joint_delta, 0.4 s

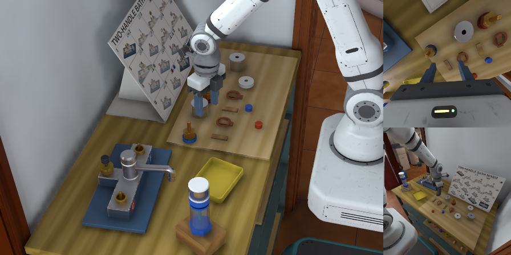R joints 2 18 122 0 39 23, 487 -11 106, 1 0 -100, -41 -91 0, 56. Torso joints 492. Camera 106 1329 1230, 23 -72 -65, -96 -28 -3

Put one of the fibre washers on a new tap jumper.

R562529573493402412500
